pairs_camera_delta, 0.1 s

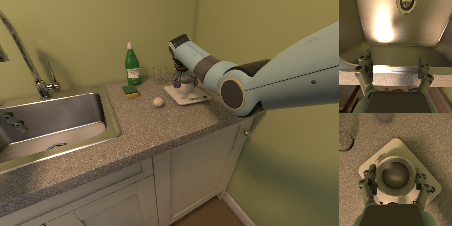R 80 -142 699, 18 40 90, 95 16 -26, 87. L -468 71 371, 0 85 53, 88 -25 40, 104. Camera 1208, 0 -85 -53

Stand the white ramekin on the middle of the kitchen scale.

R: position x=-1 y=+5 z=+3 rotation rx=+0.0 ry=-0.1 rz=+0.0 grip=-9 | L: position x=+0 y=+0 z=+0
